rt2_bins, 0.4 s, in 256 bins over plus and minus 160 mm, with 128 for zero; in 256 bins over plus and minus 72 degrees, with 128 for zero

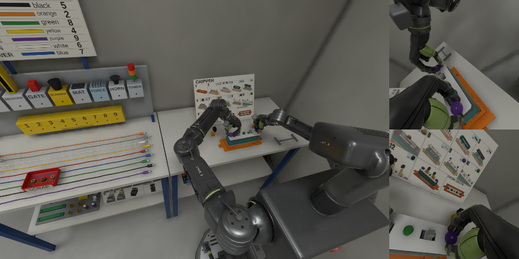R 521 -217 97, 1 -1 -100, 94 -34 1, 20, tips 14 29 124, 24 64 125, 6 64 125, -10 41 57, -22 40 52. L 522 -45 96, -1 0 -100, 15 99 0, 20, tips 16 -29 124, 24 -63 125, 6 -64 125, -10 -41 57, -21 -40 52. Base. Camera -38 390 815, 65 -24 -72, -28 -96 7

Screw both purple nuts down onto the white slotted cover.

0 128 128 128 128 128 128 187 127 121 129 129 132 128 128 132 128 128 128 128 128 127 129 128 128 129 128 128 127 188 128 134 129 128 124 129 128 124 129 128 128 128 128 128 129 128 128 128
